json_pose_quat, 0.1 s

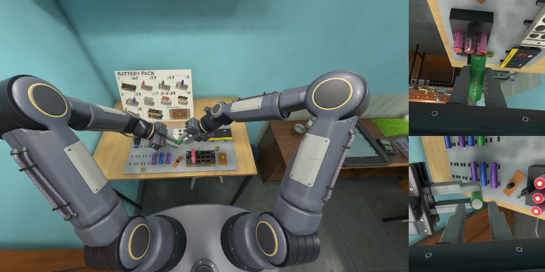R 431 76 181, -1 71 -71, 1 -71 -71, 29. L 435 117 147, 1 -71 -71, 100 1 0, 17. Base. Camera 46 -2 742, 59 -2 -81, -3 -100 0
{"right": {"position": [0.431, 0.076, 0.181], "rotation": [0.382, -0.924, -0.005, 0.004], "gripper": 0.029}, "left": {"position": [0.435, 0.117, 0.147], "rotation": [0.272, 0.650, 0.657, -0.269], "gripper": 0.017}, "base": [0.000, 0.000, 0.000]}

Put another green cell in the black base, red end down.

{"right": {"position": [0.431, 0.088, 0.169], "rotation": [0.382, -0.924, -0.005, 0.002]}, "left": {"gripper": 0.000}}
